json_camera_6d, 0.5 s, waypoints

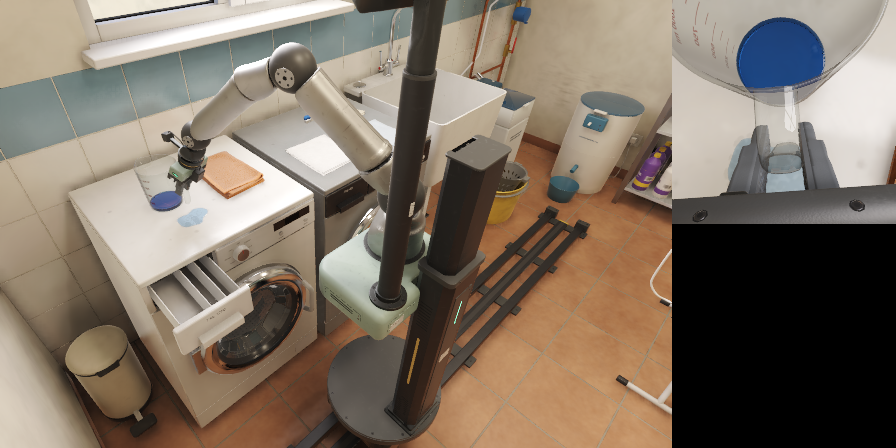R -460 -107 1233, -43 56 71, 41 -58 70, 22. Base. Camera 1652, 1 -77 -64
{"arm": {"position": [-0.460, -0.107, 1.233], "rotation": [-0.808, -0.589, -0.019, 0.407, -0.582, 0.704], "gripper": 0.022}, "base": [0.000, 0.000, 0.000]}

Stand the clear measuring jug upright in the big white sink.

{"arm": {"position": [-0.455, -0.134, 1.211], "rotation": [-0.808, -0.590, -0.015, 0.410, -0.579, 0.705], "gripper": 0.000}, "base": [0.000, 0.000, 0.000]}
